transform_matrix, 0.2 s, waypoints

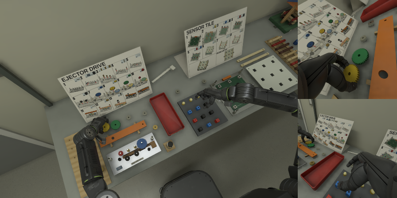R 537 -139 162, -10 49 -87, 98 20 1, 31, tips 13 10 105, 12 70 105, 5 37 62, -8 34 55, -18 33 50. L 668 354 20, 0 0 -100, -79 62 0, 46, tips 13 -10 105, 20 -69 105, 5 -69 105, -9 -34 48, -18 -34 44. Base. Camera 343 233 940, 37 -17 -91, -42 -91 0
right matrix: -0.174 0.980 -0.095 0.537 0.847 0.199 0.493 -0.139 0.502 0.005 -0.865 0.162; gripper: 0.031; thumb: 0.013 0.010 0.105; index: 0.012 0.070 0.105; middle: 0.005 0.037 0.062; ring: -0.008 0.034 0.055; little: -0.018 0.033 0.050
left matrix: -0.617 -0.787 -0.001 0.668 -0.787 0.617 -0.003 0.354 0.003 -0.001 -1.000 0.020; gripper: 0.046; thumb: 0.013 -0.010 0.105; index: 0.020 -0.069 0.105; middle: 0.005 -0.069 0.105; ring: -0.009 -0.034 0.048; little: -0.018 -0.034 0.044
base: 0.000 0.000 0.000

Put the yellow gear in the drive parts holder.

right matrix: -0.175 0.980 -0.095 0.537 0.847 0.199 0.493 -0.139 0.502 0.005 -0.865 0.162; gripper: 0.032; thumb: 0.012 0.009 0.105; index: 0.012 0.069 0.105
left matrix: -0.617 -0.787 0.000 0.668 -0.787 0.617 0.000 0.354 0.000 0.000 -1.000 0.020; gripper: 0.050; thumb: 0.013 -0.008 0.105; index: 0.020 -0.072 0.105; middle: 0.005 -0.072 0.105; ring: -0.009 -0.034 0.047; little: -0.017 -0.034 0.044
